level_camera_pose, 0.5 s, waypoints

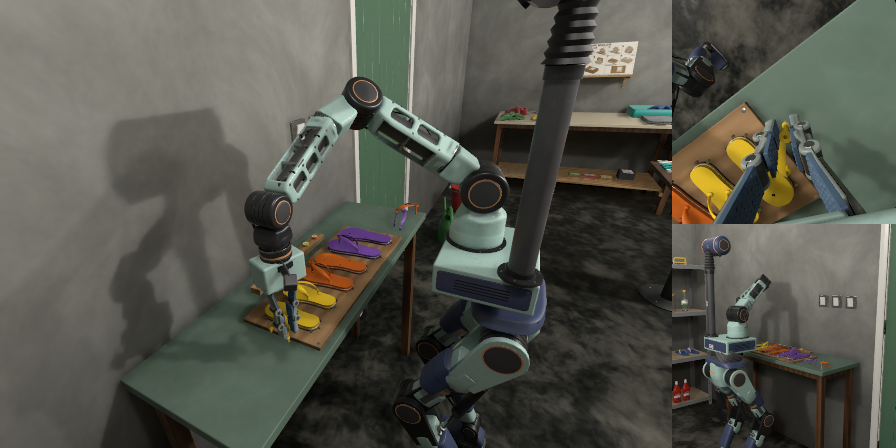R -136 526 578, 1 100 0, -75 0 -66, 14. Base. Camera 612, -2 44 90, 100 6 0
R466631395501600500425500434014 B500500500

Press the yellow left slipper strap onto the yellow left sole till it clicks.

R461629408501600500403501525000
